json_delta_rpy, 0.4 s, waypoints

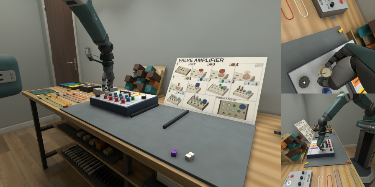R 658 -13 91, -49 3 -87, 87 -5 -49, 18, tips 15 23 124, 15 70 125, 6 43 74. Base. Camera -104 -406 266, 94 23 -23, 24 -97 -1

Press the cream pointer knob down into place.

{"arm": {"position": {"x": -0.9, "y": 1.3, "z": 0.1}, "thumb": {"thumb_x": -0.6, "thumb_y": 0.7, "thumb_z": 0.0}, "index": {"index_x": 0.0, "index_y": -0.9, "index_z": -0.1}, "middle": {"middle_x": 0.0, "middle_y": 0.0, "middle_z": -0.6}}}
